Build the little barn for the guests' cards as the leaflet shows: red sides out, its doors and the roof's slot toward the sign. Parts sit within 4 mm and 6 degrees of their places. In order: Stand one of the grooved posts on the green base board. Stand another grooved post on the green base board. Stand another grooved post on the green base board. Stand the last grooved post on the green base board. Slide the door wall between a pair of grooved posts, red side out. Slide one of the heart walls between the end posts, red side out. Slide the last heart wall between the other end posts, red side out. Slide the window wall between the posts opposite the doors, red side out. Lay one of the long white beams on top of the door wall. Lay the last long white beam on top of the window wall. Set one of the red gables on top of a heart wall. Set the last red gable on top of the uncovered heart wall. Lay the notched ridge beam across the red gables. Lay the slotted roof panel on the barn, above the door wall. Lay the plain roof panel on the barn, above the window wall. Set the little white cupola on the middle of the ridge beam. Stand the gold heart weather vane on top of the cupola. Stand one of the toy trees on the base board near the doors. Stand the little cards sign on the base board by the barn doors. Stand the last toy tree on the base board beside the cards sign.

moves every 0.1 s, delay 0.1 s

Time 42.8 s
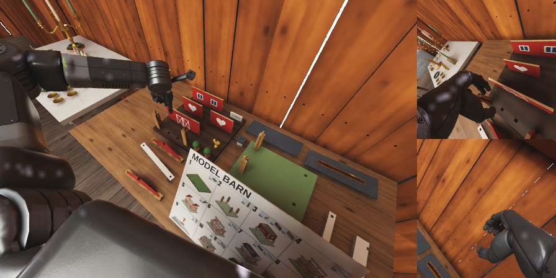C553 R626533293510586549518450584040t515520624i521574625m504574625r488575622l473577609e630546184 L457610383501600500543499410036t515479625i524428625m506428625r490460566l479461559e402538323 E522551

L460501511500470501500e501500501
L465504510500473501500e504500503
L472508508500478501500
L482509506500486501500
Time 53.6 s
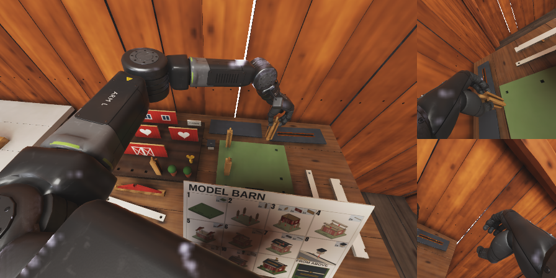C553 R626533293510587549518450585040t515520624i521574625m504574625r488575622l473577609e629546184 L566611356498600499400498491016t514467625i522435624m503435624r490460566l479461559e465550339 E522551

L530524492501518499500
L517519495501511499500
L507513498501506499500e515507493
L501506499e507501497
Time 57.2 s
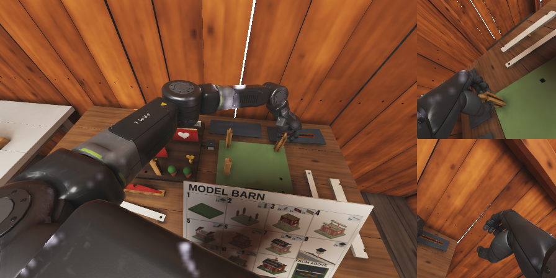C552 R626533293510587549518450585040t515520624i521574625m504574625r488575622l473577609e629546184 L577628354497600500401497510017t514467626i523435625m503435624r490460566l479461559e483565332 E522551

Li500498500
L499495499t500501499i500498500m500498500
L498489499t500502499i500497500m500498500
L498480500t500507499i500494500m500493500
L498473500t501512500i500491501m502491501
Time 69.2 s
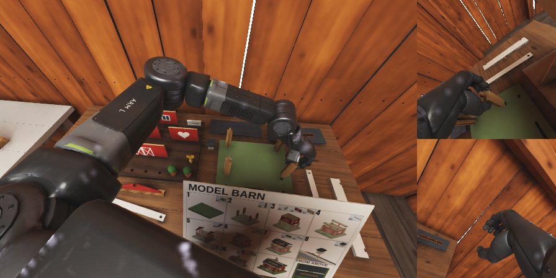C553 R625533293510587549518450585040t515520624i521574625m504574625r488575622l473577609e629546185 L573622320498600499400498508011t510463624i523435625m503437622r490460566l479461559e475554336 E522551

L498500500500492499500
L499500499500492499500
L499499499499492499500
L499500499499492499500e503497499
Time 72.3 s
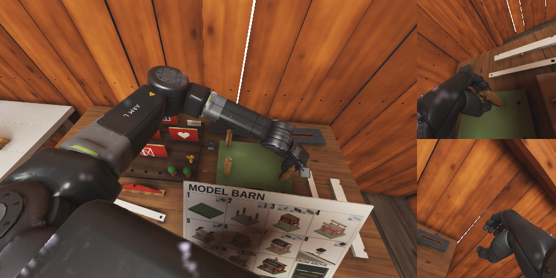C552 R626533293510587549518450585040t515520624i521574625m504574625r488575622l473577609e629546184 L572629319502600496405500470017t509466625i524432625m503435622r490460566l479461559e475559336 E522551

Lt504517499i500488500m501485502
Lt504515500m502488502
Lt503508500i500497500m502494501
Lt502503500i500501500m502500500
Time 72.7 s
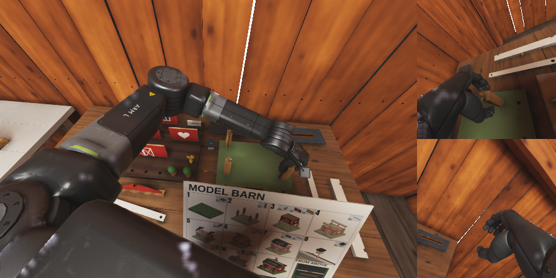C552 R626533293510586549518450585040t515520624i521574625m504574625r488575622l473577609e629546184 L572629319502600496405500470043t513480624i524421625m504422625r490460566l479461559e475559336 E522551

Li500504500m501503500
Lt501500500m500504500
hold
L499497500
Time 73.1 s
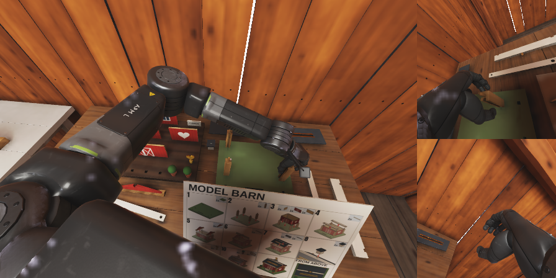C552 R626533293510586549518450585040t515520624i521574625m504574625r488575622l473577609e629546184 L572629319502600496405500470044t515482624i524424625m506423625r490460566l479461559e475559336 E522551

L499493500
L499485500e501488501
L498478500e501484501
L498473500e500481501
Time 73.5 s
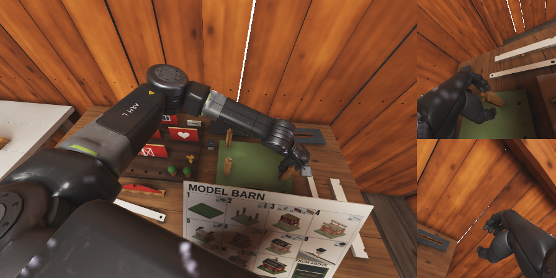C553 R626533293510587549518450585040t515520624i521574625m504574625r488575622l473577609e629546185 L572625320502600496405501470042t515482624i524424625m506425625r490460566l479461559e474555336 E522551

L498470500
L492471501500502500500
L482476502500506500500
L469483506500512500500
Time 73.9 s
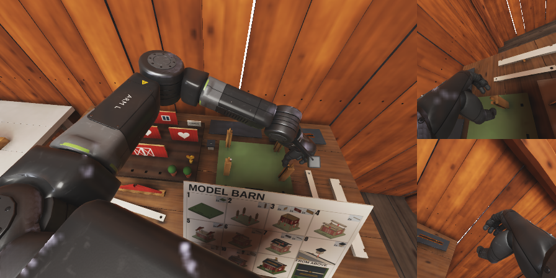C552 R626533293510586549518450584040t515520624i521574625m504574625r488575622l473577609e629546184 L571616320502600496404500470042t515482624i524424625m506425625r490460566l479461559e473550337 E522551

L455490509500518500500
L445495511500522500500e446494506
L441498511500523500500e442498503
Re500500499 L440499511500524500500e443502499
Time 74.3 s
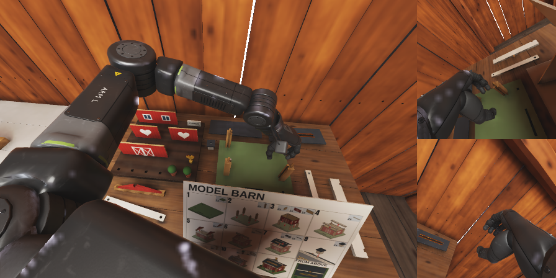C553 R625533293510586549518450584040t515520624i521574625m504574625r488575622l473577609e630546185 L553611323501600496400501496042t515482624i524424625m506425625r490460566l479461559e450546340 E522551

L440499511500524500500
L440498512501524500500
L440501511500524501500
L440501511500524501500
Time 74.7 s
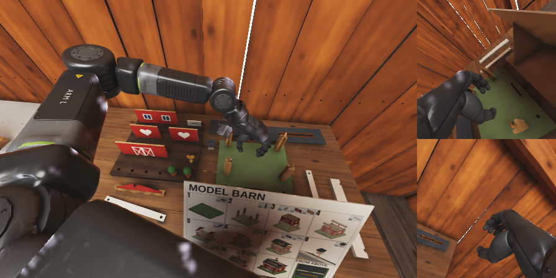C552 R626533293510586549518450584040t515520624i521574625m504574625r488575622l473577609e630546184 L530611328500600497404501528042t515482624i524424625m506425625r490460566l479461559e428550337 E522551

L440502512500524500500e459510485
L439503512500524500500e465505485
L440504512500524501500
L439506512500524501500
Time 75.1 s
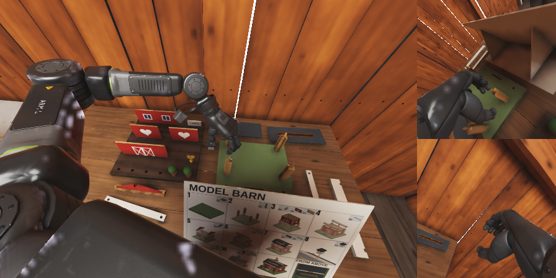C553 R626533293510587549518450585040t515520624i521574625m504574625r488575622l473577609e630546184 L506611332500600498418501557042t515482624i524424625m506425625r490460566l479461559e413553331 E522551

L439507512500524500500
L439507512500524500500
L440508512500524501500e481500487
L440507512500524501500e483496488
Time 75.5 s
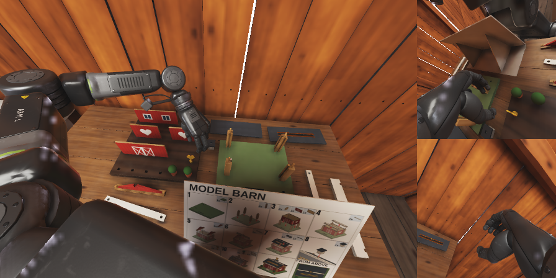C553 R626533293510586549518450584040t515520624i521574625m504574625r488575622l473577609e630546184 L483614337500600499440501580042t515482624i524424625m506425625r490460566l479461559e403554325 E522551

L440507512500524501500
L439507513500524501500
L440508513501524501500
L440508512501524501500
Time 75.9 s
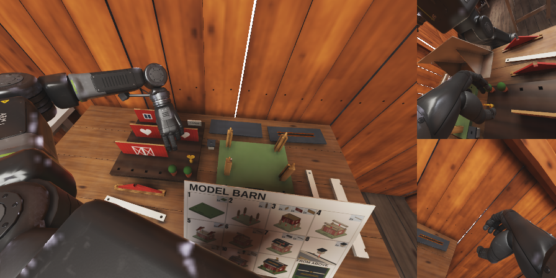C553 R626533293510586549518450584040t515520624i521574625m504574625r488575622l473577609e630546184 L462616341500600499465501594042t515482624i524424625m506425625r490460566l479461559e398554321 E522551

L440507512500524501500
L445508511500522501500
L453511510500519501500e493498493
L467512507500514501500
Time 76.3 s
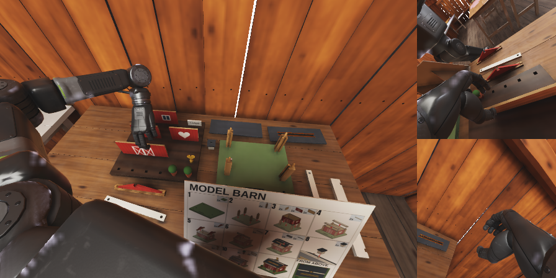C553 R626533293510586549518450584040t515520624i521574625m504574625r488575622l473577609e630546184 L440619345501600500497500600042t515482624i524424625m506425625r490460566l479461559e393554316 E522551

L481511505500508501500
L492508502
hold
hold
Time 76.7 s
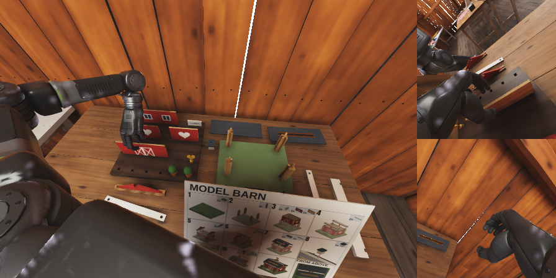C553 R626533293510586549518450584040t515520624i521574625m504574625r488575622l473577609e630546184 L430624347501600500510500600042t515482624i524424625m506425625r490460566l479461559e392554315 E522551

hold
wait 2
L501500501
hold
hold
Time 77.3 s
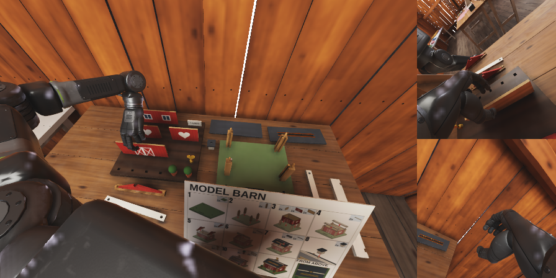C553 R626533293510586549518450584040t515520624i521574625m504574625r488575622l473577609e630546184 L430624348500600500510500600042t515482624i524424625m506425625r490460566l479461559e392555315 E522551

hold
L500502501t500495500i500505500m500504500
L501506502i500509500
L501512503500501501500i500504500m500504500
L500516502t500496500i500504500m500504500
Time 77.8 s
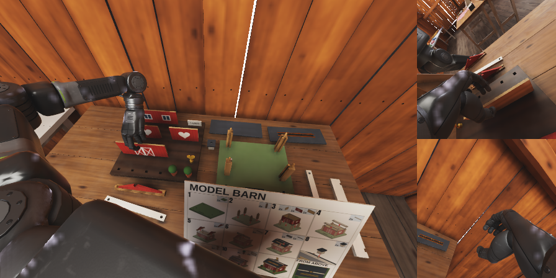C553 R626533293510586549518450584040t515520624i521574625m504574625r488575622l473577609e630546184 L431626348500600500510500599033t515478624i524431625m506428625r490460566l479461559e393555316 E522551

L500515501t500496500i500503500m500504500
L500512501t500496500m500504500
Lt500495499i500501500m500502500
L500502500t500498500i500501500
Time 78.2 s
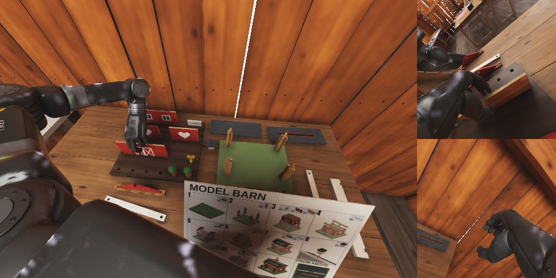C553 R626533293510586549518450585040t515520624i521574625m504574625r488575622l473577609e630546184 L430631349499600500511500599025t515473624i524434625m506433625r490460566l479461559e395557317 E522551

Lt500495499i500502500m500502500
Lt501489497i499505499m500505498r500500497l500500498
Lt500501500i500499500m501501500r500500501l501500500
Lt501493500i498504500m498504500r500500501l500500501
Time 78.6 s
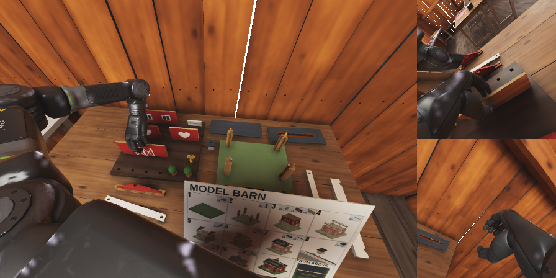C553 R626533293510586549518450584040t515520624i521574625m504574625r488575622l473577609e630546184 L431631349500600500511500599014t516466623i523437624m506436624r490460564l478461558e395557317 E522551

Lt501493500i498508498m498508497
Li498508497
Lt502489498i499508497m500508496
Lt501489498i500508497m500507497
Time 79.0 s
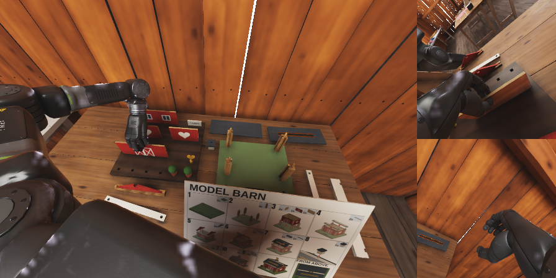C553 R626533293510586549518450584040t515520624i521574625m504574625r488575622l473577609e630546184 L431631349500600500511500599003t516461623i521443623m504443622r490460566l478461560e395557317 E522551

Lt501488497m501507496
Lt501486496i500507497
Lt501483494
hold
Li499507497
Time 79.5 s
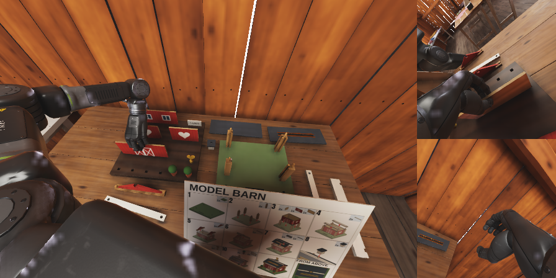C553 R626533293510586549518450584040t515520624i521574625m504574625r488575622l473577609e630546184 L431631349500600500511500599001t517459624i522443623m505443621r490460566l478461560e395557317 E522551

hold
hold
L500495500
L500490500
L500481500
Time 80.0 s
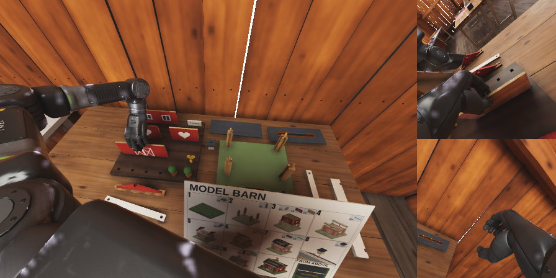C553 R626533293510586549518450585040t515520624i521574625m504574625r488575622l473577609e630546184 L431630348500600500511500599001t517459624i522443623m505443621r490460566l478461560e394557317 E522551

L502475499
L509470498
L520470496
L533471493
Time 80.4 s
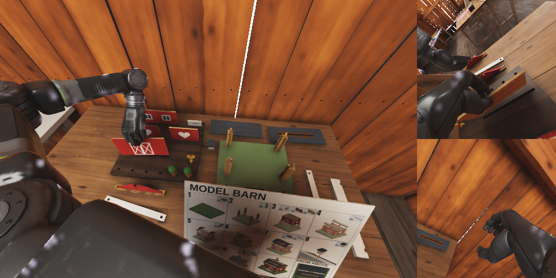C553 R626533293511586549518450584040t515520624i521574625m504574625r488575622l473577609e630546184 L433621348500600500511500599001t517459624i522443623m505444621r490460566l478461560e393555316 E522551

L544472491501501500500e514490514
L552473489e520492518
L554474489501501500500e524494520
L555476488501501500500e527494521
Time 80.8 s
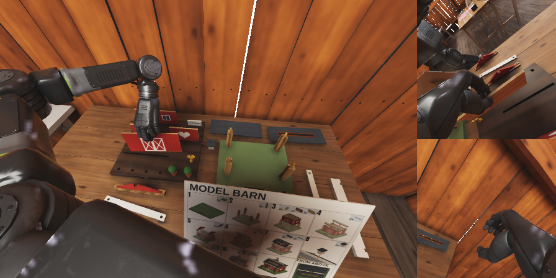C552 R626533293510586549518450584040t515520624i521574625m504574625r488575622l473577609e630546184 L453609344499600502512498599001t517459624i522443623m505444621r490460566l478461560e400552323 E522551

L555478488501501500500e531493522
L556477487501501500500e535492522
L556477488501501500500e538491521
L556478487501501500500e541491520
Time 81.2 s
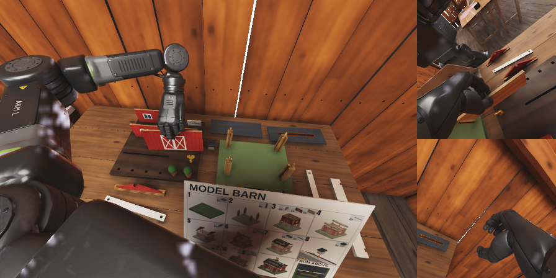C553 R626533293510586549518450584040t515520624i521574625m504574625r488575622l473577609e630546184 L475600339499600504514497599001t517459624i522443623m505444621r490460566l478461560e414548331 E522551

L555480488501501500500e544490518
L556482488e547492516
L557484488501501499500e549490513
L557490486501502499500e553493511
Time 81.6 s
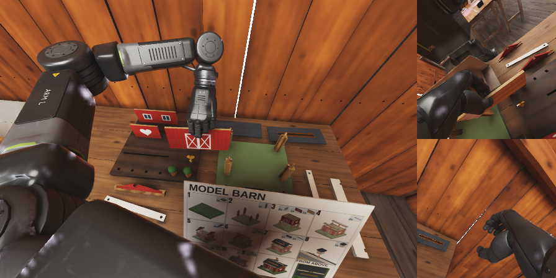C553 R626533293510586549518450584040t515520624i521574625m504574625r488575622l473577609e630546184 L495593334498600505515496599001t517459624i522443623m505444621r490460566l478461560e428545337 E522551

Re500501501 L558493487502502500500e555494507
L558497487e558498504
L559496487502501499500e558495500
Re500499499 L558498486e557498495
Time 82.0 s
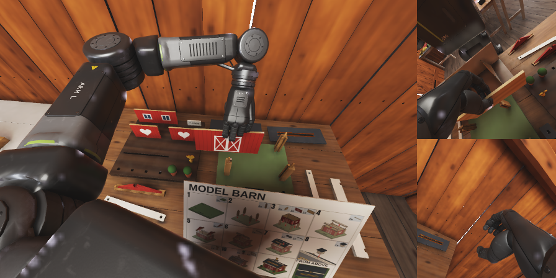C553 R626533293510586549518450584040t515520624i521574625m504574625r488575622l473577609e630546184 L519590329498600506517494598001t517459624i522443623m505444621r490460566l478461560e450542340 E522551

L556498487501501499500e557497492
Re499496497 L550501488501501500500
L542506490
L527506493501501499500
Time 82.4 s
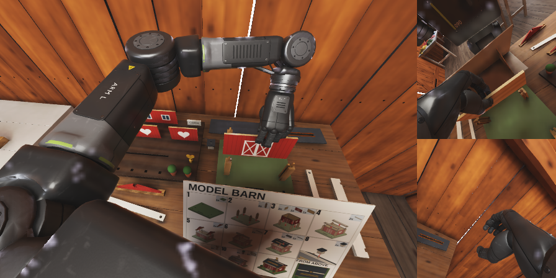C553 R626533293510587549519450585040t515520624i521574625m504574625r488575622l473577609e630547185 L541591324497600508518493598001t517459624i522443623m505444621r490460566l478461560e472542337 E522551

L513507497
L503503499
hold
hold
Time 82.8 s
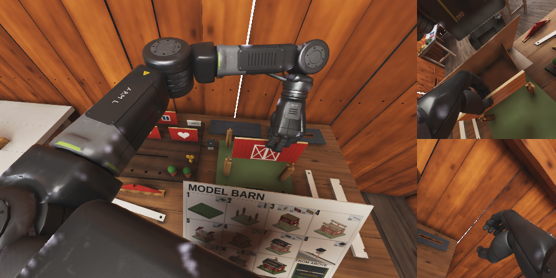C553 R625533293510587549518450585040t515520624i521574625m504574625r488575622l473577609e629546185 L546594323498600508519492598001t517459624i522443623m505444621r490460566l478461560e480543334 E522551

hold
L499499500
L499501499502500500500
L499505499505500501500
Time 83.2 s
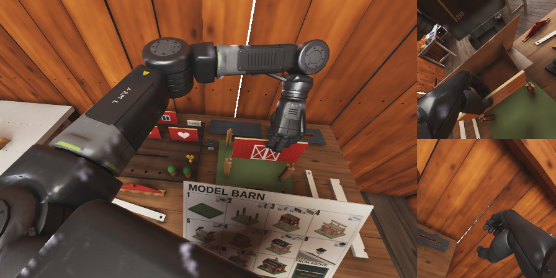C553 R626533293510587549518450585040t515520624i521574625m504574625r488575622l473577609e629546185 L547594323498600509519491598001t517459624i522443623m505444621r490460566l478461560e480543334 E522551

L499509498506500501500
L499511499
L499513499
L499513500
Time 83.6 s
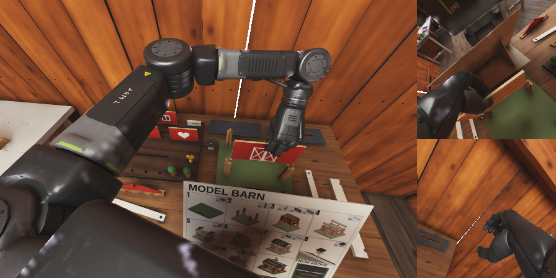C552 R626533293510587549518450585040t515520624i521574625m504574625r488575622l473577609e629546185 L547598323497599514519486597001t517459624i522443623m505444621r490460566l478461560e480544334 E522551

L499510500
hold
hold
hold
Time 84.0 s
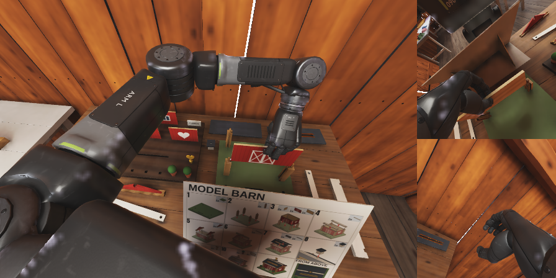C553 R626533293510587549518450585040t515520624i521574625m504574625r488575622l473577609e629546185 L547601323497599514519486597001t517459624i522443623m505444621r490460566l478461560e480546334 E522551

hold
hold
L498499499
hold
hold
L498498500
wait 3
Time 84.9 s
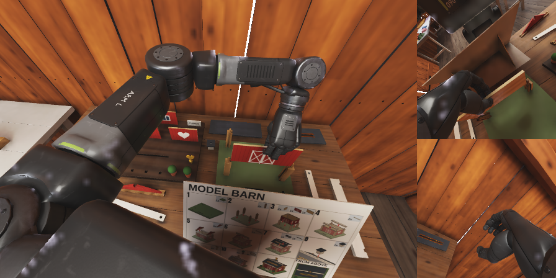C553 R626533293510587549518450585040t515520624i521574625m504574625r488575622l473577609e629546185 L546601323497599514519486597001t517459624i522443623m505444621r490460566l478461560e480546335 E522551

L499501500
L499502500
L498504499
L498504499
L498505500
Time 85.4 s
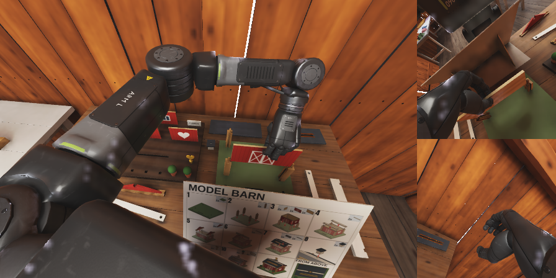C553 R626533293510587549518450585040t515520624i521574625m504574625r488575622l473577609e629546185 L546602323497599514519486597001t517459624i522443623m505444621r490460566l478461560e480547335 E522551

L499504500
L499503500
hold
hold
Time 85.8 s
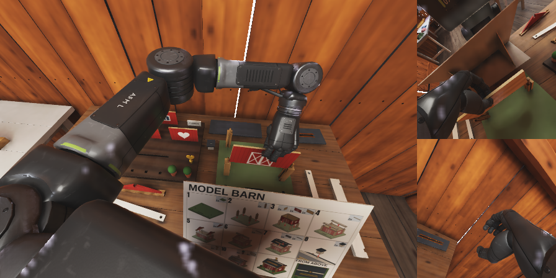C553 R626533293510587549518450585040t515520624i521574625m504574625r488575622l473577609e629546185 L546604323497599514519486597001t517459624i522443623m505444621r490460566l478461560e480548335 E522551

hold
L499496500
L499494500
L499492500500500499500
L498493499500500497500
